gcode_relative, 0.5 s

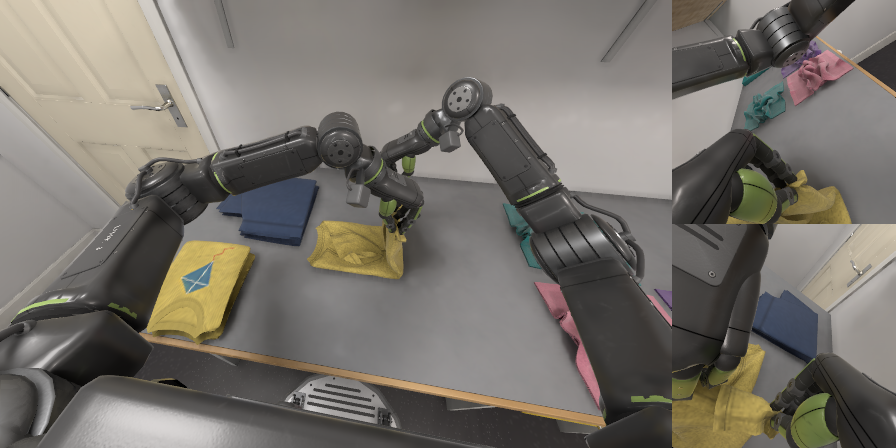R 559 -62 988, 0 -7 -100, 18 98 -7, 0, tips 14 36 124, 22 49 125, 3 48 126, -12 47 122, -28 49 109. L 419 -69 989, 0 -10 -100, -18 98 -9, 1, tips 15 -38 124, 22 -54 126, 5 -53 126, -13 -48 122, -28 -49 109. Base. Head 9 49. Camera 101 12 1345, 65 10 -75, 15 -99 0

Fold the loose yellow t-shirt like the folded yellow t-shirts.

T1 G91 G1 X0.0 Y2.6 Z0.1 A-0.1 B0.0 C0.0 S0.0
T2 G91 G1 X0.0 Y2.5 Z0.2 A-0.2 B0.0 C0.0 S0.0
M100 (base) 0.0 -0.4 0.0
